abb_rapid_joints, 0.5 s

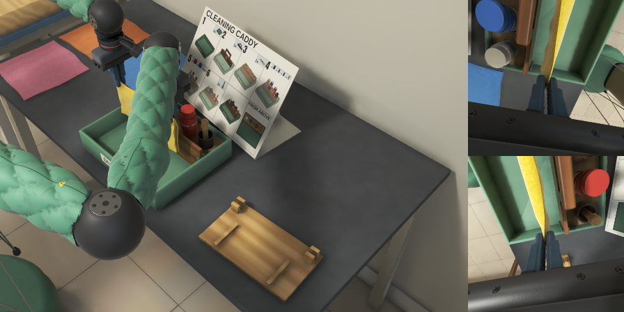R joints 78 80 -80 122 87 -90 -46, 608 -471 1015, 0 -1 -100, 100 -4 0, 4. L joints 84 5 -87 100 84 -94 2, 617 -250 1012, 0 1 -100, -100 4 0, 6. Torso joints 704. Base. Camera -31 -1273 1929, 51 46 -72, 67 -74 0
T_ROB_R: MoveAbsJ [78.4,79.7,-80.0,121.6,86.7,-89.9,-45.9], vmax, fine, tool0;
T_ROB_R: g_MoveTo 4.4;
T_ROB_L: MoveAbsJ [83.6,5.3,-86.5,100.0,83.9,-94.1,1.8], vmax, fine, tool0;
T_ROB_L: g_MoveTo 6.2;
Set_torso [704.2];
Set_base [0.0,0.0,0.0];

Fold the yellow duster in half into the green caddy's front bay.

T_ROB_R: MoveAbsJ [74.8,78.9,-82.2,119.2,83.0,-85.2,-47.2], vmax, fine, tool0;
T_ROB_R: g_MoveTo 0.0;
T_ROB_L: MoveAbsJ [81.2,4.5,-89.7,97.4,80.6,-90.7,0.3], vmax, fine, tool0;
T_ROB_L: g_MoveTo 7.6;
